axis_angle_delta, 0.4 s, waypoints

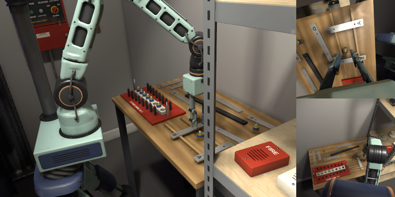R 445 -100 81, -1 1 -100, -97 -26 0, 38. Base. Camera 109 -840 577, 19 88 -44, 96 -25 -10

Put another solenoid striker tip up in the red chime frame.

position: 0.0 -0.1 -4.3; rotation: -0.70 -0.70 -0.12 0.5
